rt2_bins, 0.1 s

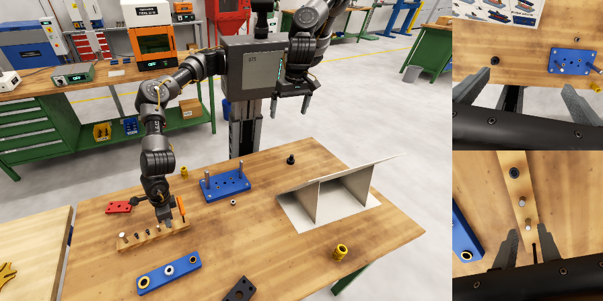R 593 -514 929, 0 0 -100, -99 -16 0, 30. L 456 -24 1241, 0 0 -100, 0 -100 0, 110. Base. Camera 1058 -383 1624, -75 16 -64, 21 98 -1

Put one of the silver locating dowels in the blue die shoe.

0 128 128 124 128 128 128 185 128 128 128 128 128 128 0 128 128 128
